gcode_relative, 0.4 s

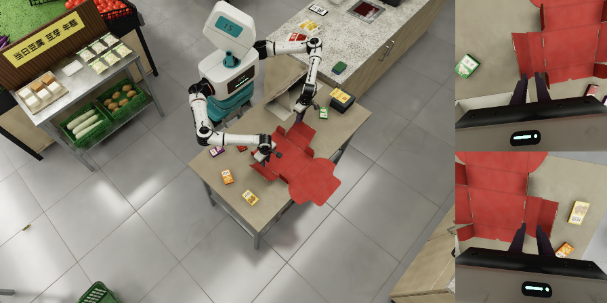R 538 -177 150, -1 6 -100, 9 -99 -6, 28. L 468 173 149, 1 -10 -100, 9 -99 10, 20. Base. Camera 1043 -735 1664, -41 26 -88, 64 76 -8

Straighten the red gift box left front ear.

T1 G91 G1 X-13.3 Y90.0 Z-35.7 A-3.1 B-0.3 C-0.1 S101.9
T2 G91 G1 X-82.7 Y-52.2 Z-27.4 A0.2 B0.1 C0.0 S0.3
